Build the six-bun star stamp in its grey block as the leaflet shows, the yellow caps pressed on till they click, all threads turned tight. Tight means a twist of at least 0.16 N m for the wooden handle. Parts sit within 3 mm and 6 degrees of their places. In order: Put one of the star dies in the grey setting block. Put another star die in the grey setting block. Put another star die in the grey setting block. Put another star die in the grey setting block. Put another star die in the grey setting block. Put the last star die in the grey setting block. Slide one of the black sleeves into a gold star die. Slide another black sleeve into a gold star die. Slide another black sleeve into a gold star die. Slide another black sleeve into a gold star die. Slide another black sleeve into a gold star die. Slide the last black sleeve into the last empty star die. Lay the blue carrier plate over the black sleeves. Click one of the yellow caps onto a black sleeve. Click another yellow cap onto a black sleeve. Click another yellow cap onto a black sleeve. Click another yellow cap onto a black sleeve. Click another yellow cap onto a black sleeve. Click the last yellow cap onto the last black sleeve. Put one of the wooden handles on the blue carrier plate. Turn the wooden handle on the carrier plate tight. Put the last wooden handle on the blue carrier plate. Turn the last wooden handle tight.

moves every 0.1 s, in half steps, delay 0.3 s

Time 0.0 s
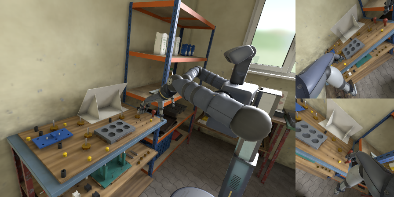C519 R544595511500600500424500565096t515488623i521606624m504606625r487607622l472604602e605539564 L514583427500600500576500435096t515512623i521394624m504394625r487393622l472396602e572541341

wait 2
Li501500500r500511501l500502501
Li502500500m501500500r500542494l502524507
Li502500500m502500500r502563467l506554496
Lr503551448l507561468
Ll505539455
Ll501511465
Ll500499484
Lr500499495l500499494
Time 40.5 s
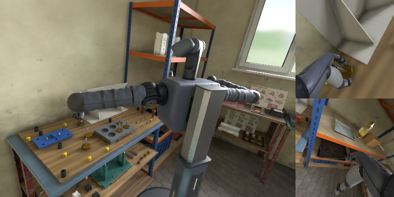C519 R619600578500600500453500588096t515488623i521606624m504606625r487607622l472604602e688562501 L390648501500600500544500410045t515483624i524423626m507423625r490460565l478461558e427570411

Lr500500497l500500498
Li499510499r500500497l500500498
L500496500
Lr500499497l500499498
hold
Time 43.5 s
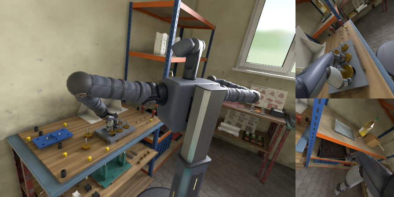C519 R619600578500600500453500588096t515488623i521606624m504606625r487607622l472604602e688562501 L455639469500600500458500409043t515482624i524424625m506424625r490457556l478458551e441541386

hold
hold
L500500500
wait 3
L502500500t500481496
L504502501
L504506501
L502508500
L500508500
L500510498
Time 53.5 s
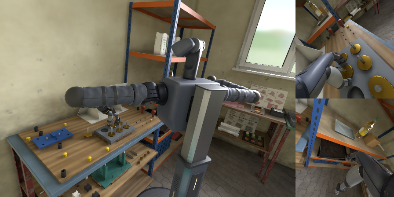C519 R619600578500600500453500588096t515488623i521606624m504606625r487607622l472604602e688562500 L451643494500600500445500416044t515484625i524424626m506425626r490458556l478458551e429561404

L500498500t500502500m500498500r500500503l501502503
Lr500501504l501503505
Lr500502508l500501503
L498490500i500501500l500501505
L496474499500498500500t500499500
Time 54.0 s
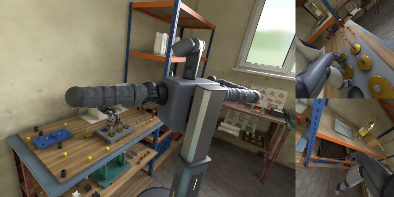C519 R619600578500600500453500588096t515488623i521606624m504606625r487607622l472604602e688562500 L451642493500600500445500417053t516487625i524419626m506419626r490458557l478458551e429561403

L480466499500492500500t500503500i500497500m500497500r500500502l501501504
L448466496500482500500
L421472490500474500500r500500501
L408482482500468500500
L412490465500466500500
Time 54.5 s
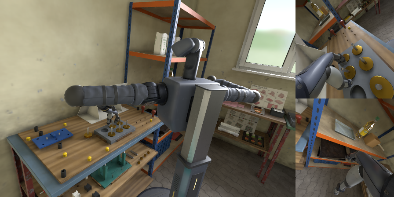C519 R619600578500600500453500588096t515488623i521606624m504606625r487607622l472604602e688562500 L449638493499600500447500415053t515487625i524419626m506419626r490460565l478461558e430559402

L430490439500466500500
L449482420500468500500e541452441
L462474414500470500500
L465478422500472500500
L462494440500476500500
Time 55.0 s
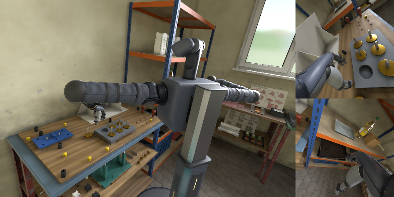C519 R619600578500600500453500588096t515488623i521606624m504606625r487607622l472604602e688562500 L429633487500600500471500404058t515490625i524416626m506417626r490460566l479461559e435550393

L469510463500482500500
L482522483
L493522495498498500500
L498512500
hold
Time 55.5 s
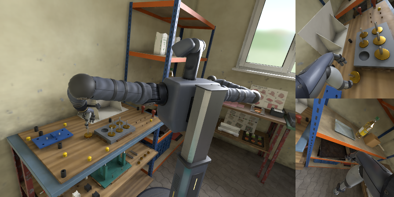C519 R619600577500600500453500588096t515488623i521606624m504606625r487607622l472604602e688562501 L419629468500600500496500400059t515490625i524416626m506417626r490460566l479461559e445541382

hold
hold
hold
L500518500
L502538500
L502550500
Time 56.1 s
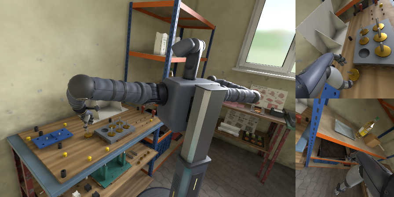C519 R619600578500600500453500588096t515488623i521606624m504606625r487607622l472604602e688562501 L417633466500600500498500400059t515490625i524416626m506417626r490460566l479461559e444542382

L500552500
L500544500
L500534498t500498500i500502500m500502500
L500522498502498500500t500495500i499501500
L500512500t500497500i500502500m500503500
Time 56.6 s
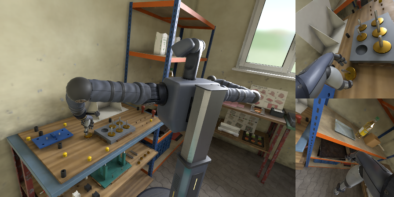C519 R619600578500600500453500588096t515488623i521606624m504606625r487607622l472604602e688562501 L417643466500600500498500400059t515490625i524416626m506417626r490460566l479461559e440546385

L500506500t499496500i500504500m500505500
Lt499496500m500505500
L500500500i500505500m500506500
Lt500496500i500506500m500501500
Lt500501500i500506500
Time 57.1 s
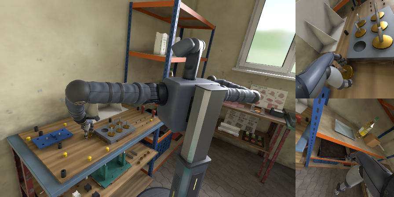C519 R619600578500600500453500588096t515488623i521606624m504606625r487607622l472604602e688562501 L417648466500600501499501400052t515487625i524419626m506420626r490460566l479461559e439549387

Lt500499499i500502499m500502499
Lt501492499i499504499m500506499r500500499l500500499
Lt501483498i499507499m500509498r500500497l500500498
Lt502480496i499509498m500510497l501500497
Lr500500497
Lt501480496i499511498m500511497r500500497l501499497
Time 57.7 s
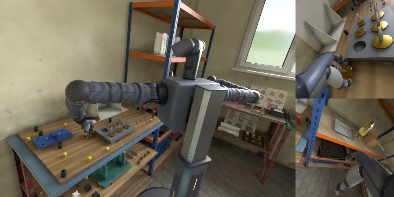C519 R619600578500600500453500588096t515488623i521606624m504606625r487607622l472604602e688562501 L417648466500600501499501400045t515484624i524424625m506424626r490460565l479461559e439549387

L500494500
L500476500r500500497l500500498
L504456503500502500500r500499497l500500498
L518440513500506500500
L539438526500514500500
L565462536500522500500i499510498r500499498l500499498
